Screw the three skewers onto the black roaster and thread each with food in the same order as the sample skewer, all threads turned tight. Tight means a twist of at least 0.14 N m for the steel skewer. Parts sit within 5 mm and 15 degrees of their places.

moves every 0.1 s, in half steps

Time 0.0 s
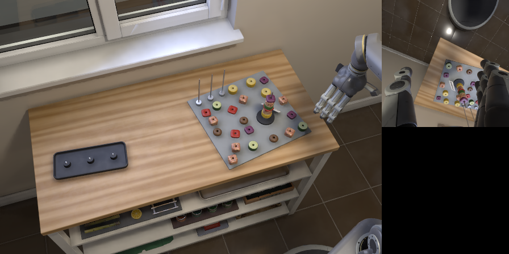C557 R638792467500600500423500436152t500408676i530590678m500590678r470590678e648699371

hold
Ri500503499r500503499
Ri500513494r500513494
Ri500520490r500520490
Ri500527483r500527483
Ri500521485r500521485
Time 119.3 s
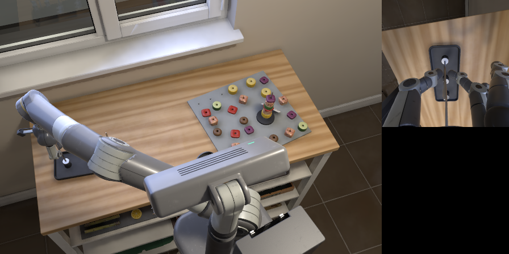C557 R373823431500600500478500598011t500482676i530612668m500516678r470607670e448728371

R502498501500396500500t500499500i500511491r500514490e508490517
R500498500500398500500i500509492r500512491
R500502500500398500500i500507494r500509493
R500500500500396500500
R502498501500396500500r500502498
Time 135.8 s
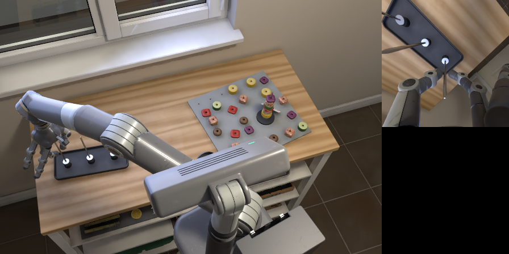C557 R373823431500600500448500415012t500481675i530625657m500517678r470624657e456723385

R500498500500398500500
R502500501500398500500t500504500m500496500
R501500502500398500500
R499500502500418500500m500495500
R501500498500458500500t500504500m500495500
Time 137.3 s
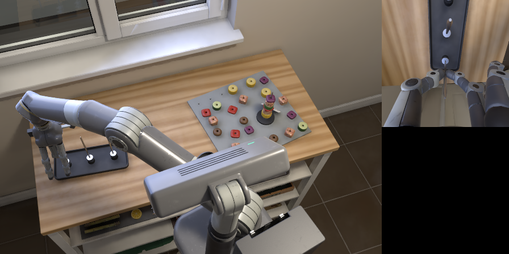C557 R374823431500600500511500401000t500487675i530607671m500510677r470609669e458723389

R500498500500602500500i500501499r500492505
R500498500500602500500m500479490r500492505
R500498500500604500500
R501498498500604500500
R501498498500602500500
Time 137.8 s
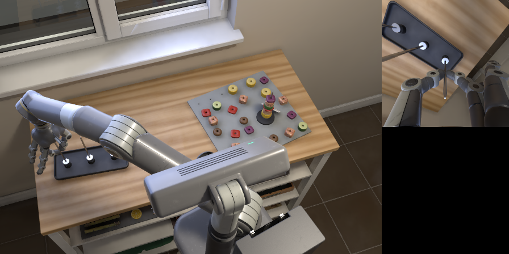C557 R373823431500600500422500438000t500487675i530603674m500510677r470599675e455723383

R500498500500602500500e487506472
R502498501500602500500
R501498498502602501500
R500498500502602501500
R500498500500604500500
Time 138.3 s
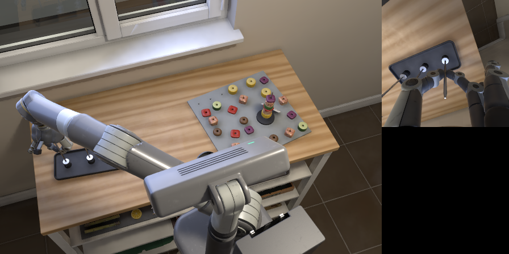C557 R373823431500600500403500522000t500487675i530603674m500510677r470599675e451725377

R500498500500606500500
R501498498500608500500
R502498501500608500500
R500498500500608500500e486516475
R500498500500608500500
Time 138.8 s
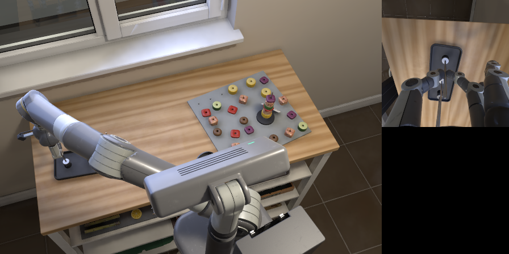C557 R374823431500600500481500598000t500487675i530603674m500510677r470599675e448729371

R500498500500606500500t500508496i500503498m500487494
R501498498500608500500t500501499i500501500m500498499
R500498500500592500500t500499500m500501500
R500498500500552500500t500498500m500502500
R502500501500500500500t500496500i500500501m500502500e500504494
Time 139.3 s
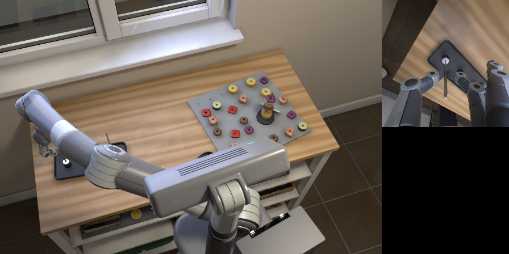C557 R373823431500600500561500579004t500485675i530603673m500513678r470599675e445732367

R502500501500446500500i500498501m500502499
R500500500500408500500i500505497m500503500r500506497
R499498502500396500500i500512492r500513492
R502500501500396500500i500513491r500513492
R500500500500396500500t500499500i500509493m500501500r500512492
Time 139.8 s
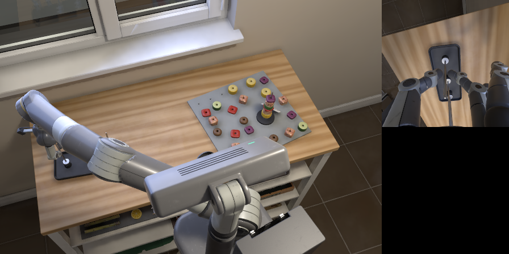C557 R374823431500600500486500599010t500482675i530612668m500516678r470610669e448729371

R501500498500396500500i500509493m500501500r500511492
R502498501500396500500i500509492r500508493e510488517
R502498501500398500500i500507494r500506495
R500500500500398500500i500504497r500505496
R500500500500396500500
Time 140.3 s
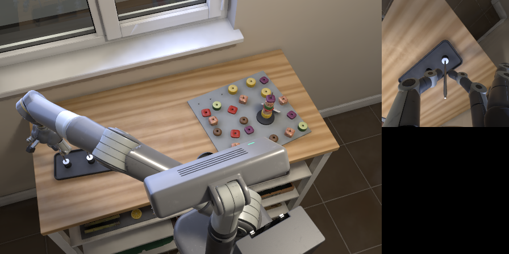C557 R373823431500600500413500550012t500481675i530620661m500517678r470619662e451725376

R500500500500396500500r500504496
R500500500500398500500
R500498500501398498500r500504496e508498517
R502498501501398498500r500503497
R500500500500398500500
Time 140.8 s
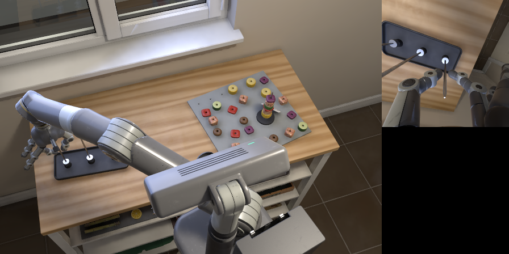C557 R373823431500600500417500445012t500481675i530624657m500517678r470621661e454723382

R500500500500396500500
R502500501500396500500r500503497
R502500501500398500500
R500500500500398500500t500504500m500495500r500505495e506500516
R500500500500398500500
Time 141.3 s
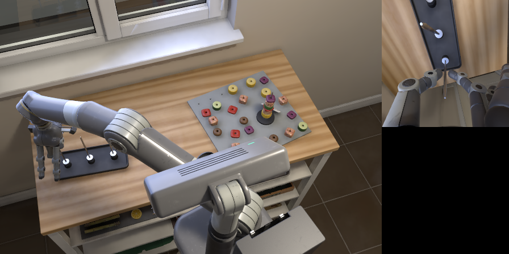C557 R374823431500600500503500400011t500482675i530624657m500516678r470619662e457722388

R500500500500414500500
R502500501500454500500t500504501m500495500
Rm500495500
Rt500501500m500498499
R500500500t500506497i500497503m500490495r500504497
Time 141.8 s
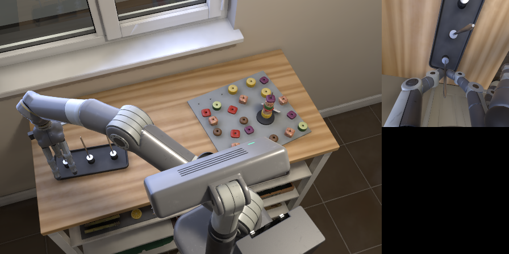C557 R374823431500600500542500409003t500485676i530624657m500512679r470619662e459722390

R500500500t500511494i500493506m500482490r500499500
Rt500514493i500493506m500477489r500495504
R500498500500516500500i500492506m500478489r500492506
R500498500500558500500i500492506r500492506
R501498498500592500500i500492506r500492505
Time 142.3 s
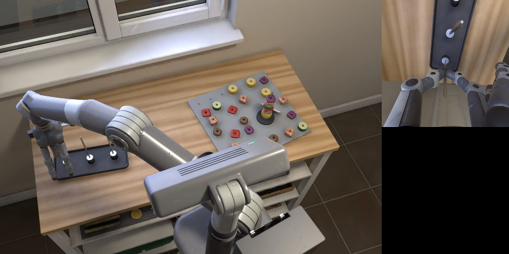C557 R374823431500600500531500405000t500487675i530616664m500510677r470614666e458722389

R501498498500604500500i500492505r500492505
R500498500500604500500i500492505r500492505
R500498500500602500500t500514494i500493504r500492505e487502473
R500498500500604500500i500493504
R501498498500604500500
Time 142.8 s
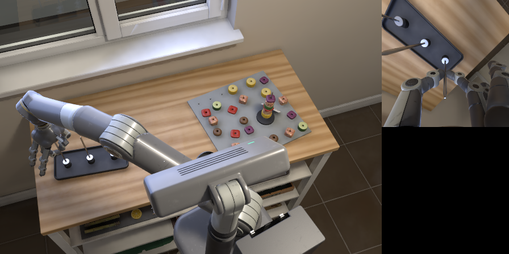C557 R373823431500600500429500429000t500487675i530603673m500510677r470601674e455723383

R502498499500602500500i500495502
R502498501500604500500
R500498500500604500500i500496501
R500498500500602500500i500496502
R501498498500604500500e487510473
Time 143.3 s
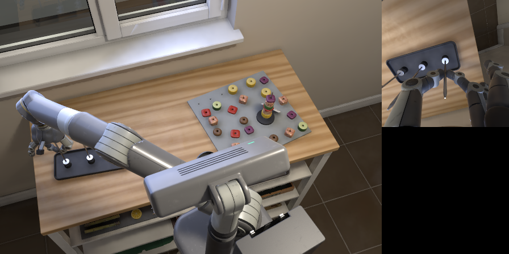C557 R373823431500600500402500522000t500487675i530596675m500510677r470600675e452725378

R502498499500604500500
R501498498500602500500
R500498500500602500500
R502498501500604500500
R502498499500604500500e486516475
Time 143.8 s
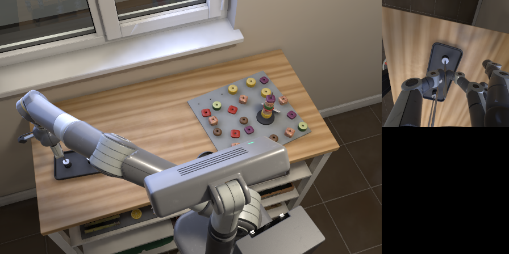C557 R374823431500600500467500594000t500487675i530594677m500510677r470600675e449728372

R500498500500604500500
R500498500500604500500t500508497m500488495
R502498499500602500500t500501500m500499500
R502498499500586500500t500499500m500501500
R502500501500546500500t500497500m500502500
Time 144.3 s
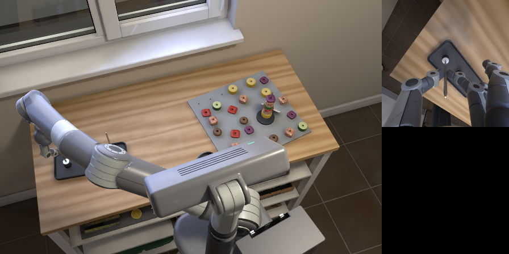C557 R374823431500600500558500581003t500486676i530594677m500512678r470600675e446732366

Rt500496499m500503499
R500500500500500500500t500492500i500507497m500507500r500506497
Rt500485500i500517491m500515500r500514491
Ri500517490r500513492
Ri500516490r500511492
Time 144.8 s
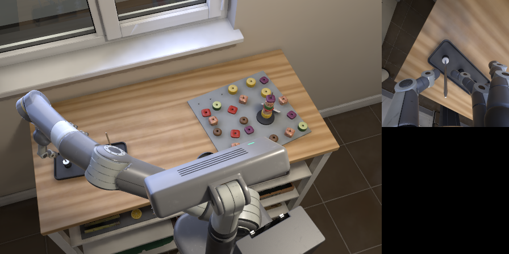C557 R374823431500600500562500578028t500473676i530608670m500525678r470611668e445732366

Ri500514490r500511492
R502500501i500511491r500509492
Rr500507494
Ri500504496
R500500500i500505496
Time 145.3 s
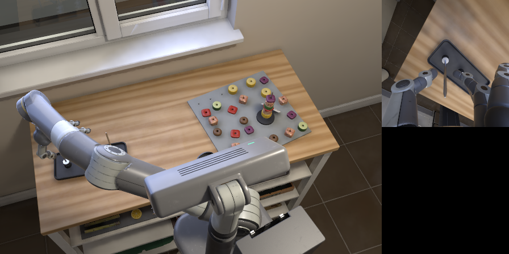C557 R374823431500600500562500578036t500469676i530621661m500528678r470623658e445732366

Rr500501499
hold
R499500502499488496500i500501499
R499500504498474491500
R497500503496456486500
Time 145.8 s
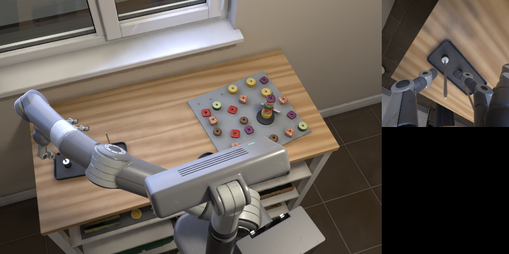C557 R374823431503600500554499584036t500469676i530625657m500528678r470624657e445734368

R498500501495440482500
R498502501498430479500
R496506499503426476500
R495512495505426476500
R498518493508426477500
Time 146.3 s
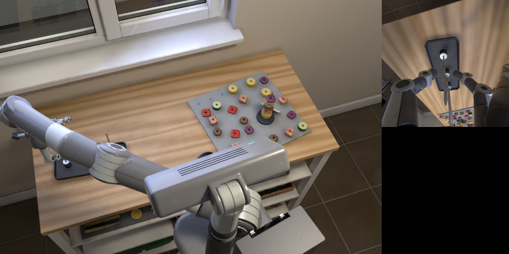C557 R373824431521598506497494600036t500469676i530625657m500528678r470625657e443748376

R500526494512424480500
R500530494513424483500e490482425
R502532494514424487500e494464411
R502534494515424490500
R504536493514424494500e510448413
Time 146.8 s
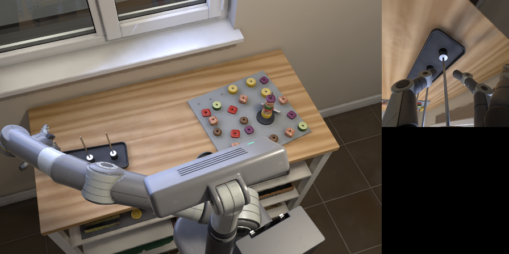C557 R373832431522591534430491570036t500469676i530625657m500528678r470625657e441743357

R505536495511426497500e516446428
R507532498508436500500
R507528498506446502500
R505524497501452502500
R503524497499456502500
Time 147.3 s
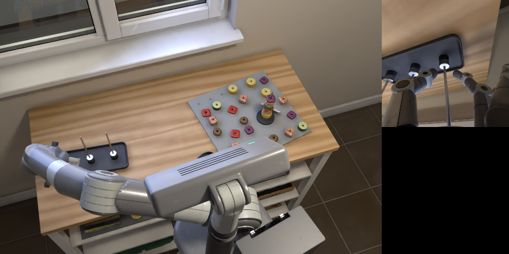C557 R373842430496588548401490510036t500469676i530625657m500528678r470625657e445730347

R506524502499458502500
R506524502499458502500t500501500m500499500
R504520501500462500500t500504500m500495500
R504514501500470500500
R502510501499482502500t500504500m500495500
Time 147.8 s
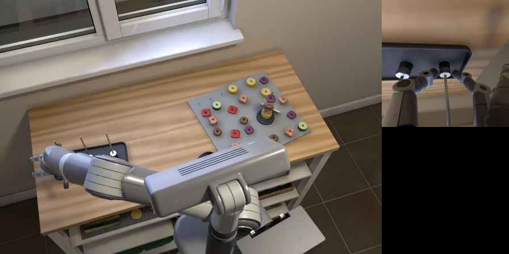C557 R374848430479588543404490473030t500472675i530625657m500525678r470625657e449722355

Rt500504500m500495500
Rt500504500m500496500
Rt500504500m500495500
Rt500504499i500499501m500493498r500499501
Rt500511496i500495505m500482493r500493506
Rt500518493i500493506m500472487
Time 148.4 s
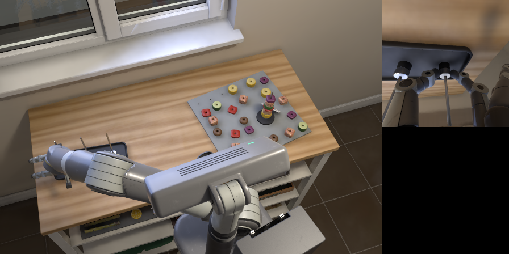C557 R374848430477588542405489471021t500475676i530624658m500520678r470623659e449722356

Rt500519492i500491507m500471486r500492506
Rt500519493i500491507m500471487r500492506
R500498500500514500500i500494504r500492506
R498498499500534500500i500497502m500471486r500492505
R498498499500544500500r500492505
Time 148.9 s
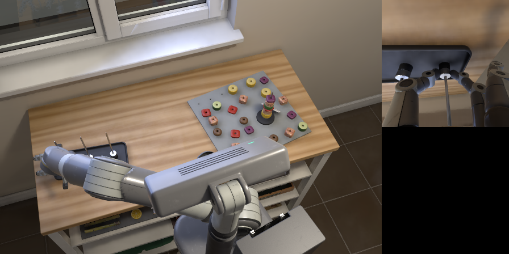C557 R374848430482588545402489483020t500477675i530606671m500519678r470610668e447725353

R498498499500546500500r500492505
R498498499500548500500r500492505
R498498499500548500500r500492504
R498500501502546501500
R498500501502546501500i500502498r500496502
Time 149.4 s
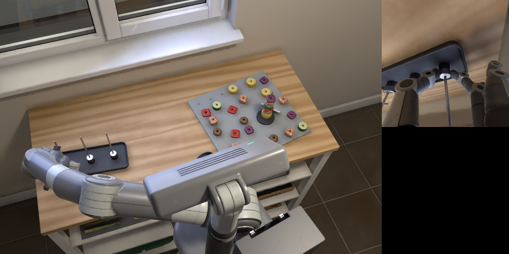C557 R373848430503588548404489527020t500476675i530605672m500519677r470598675e442739347

R497498503500548500500m500471487r500497501
R497498503500548500500
R500500506500534500500
hold
hold
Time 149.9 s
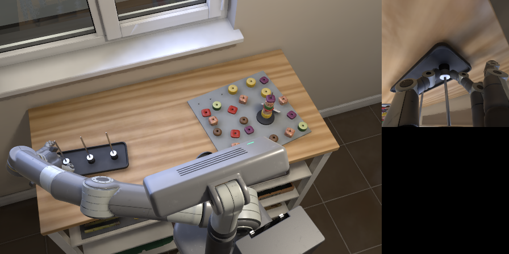C557 R372848429519588544418489556019t500477675i530602674m500519677r470595676e439751352

R502498501
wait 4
R502498501
hold
hold
hold
R503500503500498500500t500511496i500504498m500482493
R507500506500494500500t500502499i500501500m500497499
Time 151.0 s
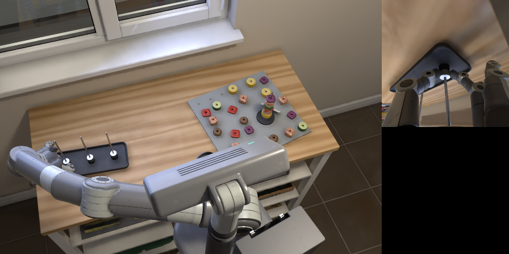C557 R372848429518588544417489555019t500477675i530602674m500519677r470595676e439751352

R507498506500494500500t500499500m500501500
R505496505500494500500
R505480505t500498500m500500499
R503460503t500497500m500501500
R500434500t500489500i500509494m500511500r500513493
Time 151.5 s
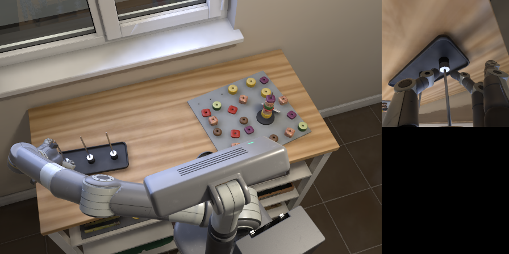C557 R373842430516588545415489552026t500473676i530600675m500522678r470595676e440745351

R501420498t500486500i500515490m500516500r500520489
R501410498t500489500i500519486m500513500r500520488
R502408501r500516489
R508402508i500508494r500511492
R517398519r500507494
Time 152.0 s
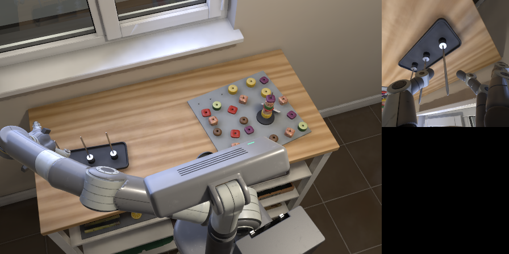C557 R374819431516588545415489551053t500461676i530615665m500537678r470621660e444731350

R537402539i500505496e526444503
R559416558i500505496r500502498
R580438572501500498500i500505496
R593458584500498500500i500505495r500505496
R599476586495490503500i500504496
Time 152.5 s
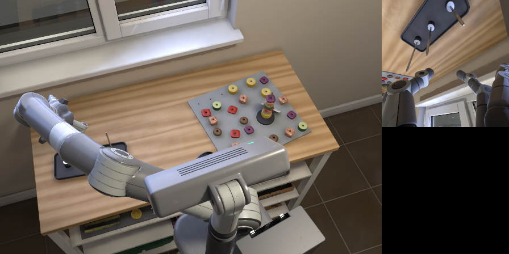C557 R394798449514588545414489550053t500461676i530621660m500537678r470624658e454713353

R603488585491482504500i500504496r500502498
R604496581486472506500
R599502575481464507500e578432571
R591506567479462507500e574450579
R581508558479464507500e569464579
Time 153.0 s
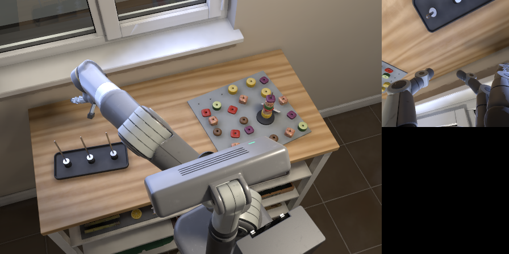C557 R421798469497595532403490523053t500460676i530621660m500537678r470624657e473695370

R576508554478464504500e563478580
R580512556479464502500
R581514558479464502500
R585518559477464500500
R598522565478464498500
